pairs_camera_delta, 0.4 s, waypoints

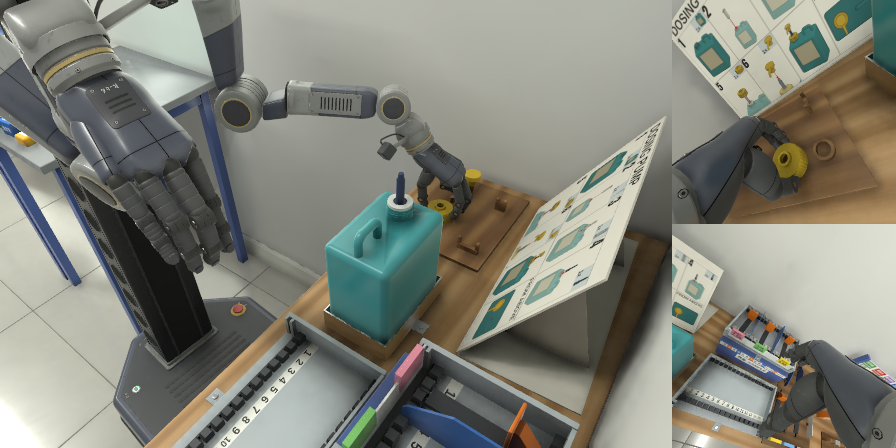R -146 -6 470, 5 75 66, 74 42 -53, 96, tips 15 -12 123, 21 106 124, 4 106 125, -13 107 122, -28 104 102. L 217 -34 1032, 6 75 65, -89 -26 38, 47, tips 15 -15 124, 24 -77 126, 6 -77 125, -10 -40 62, -21 -40 56. Base. Camera 694, -5 -75 -66

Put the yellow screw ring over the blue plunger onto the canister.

R: position x=+0 y=+0 z=+0 thumb thumb_x=+0 thumb_y=+0 thumb_z=+0 | L: position x=+0 y=-2 z=-1 grip=-15 thumb thumb_x=+1 thumb_y=-20 thumb_z=-3 index index_x=-1 index_y=+11 index_z=-1 middle middle_x=+0 middle_y=+10 middle_z=-2 ring ring_x=+0 ring_y=+0 ring_z=-4 little little_x=+0 little_y=+0 little_z=-3 | base forward=+0 left=+0 turn_left=+0.0
